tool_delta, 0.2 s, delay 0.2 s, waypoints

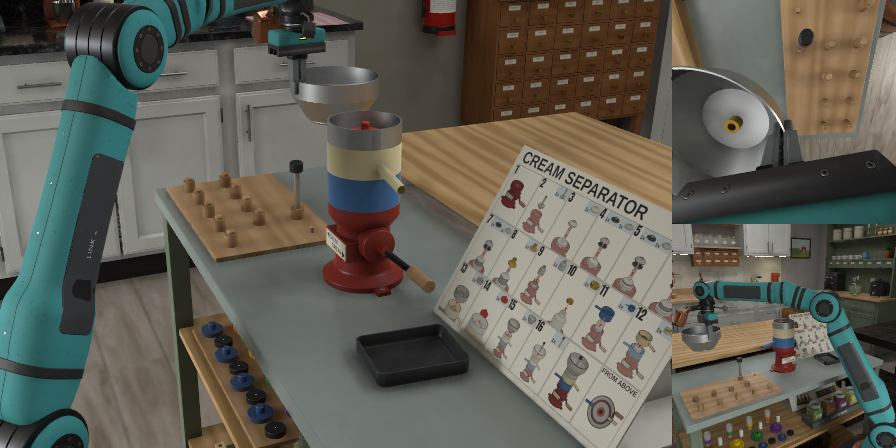R -81 397 1718, -1 100 0, -85 -1 -53, 3. Base. Camera 646, 0 38 93, 100 0 0

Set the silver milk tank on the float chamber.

R582540433501500500497 B501501500
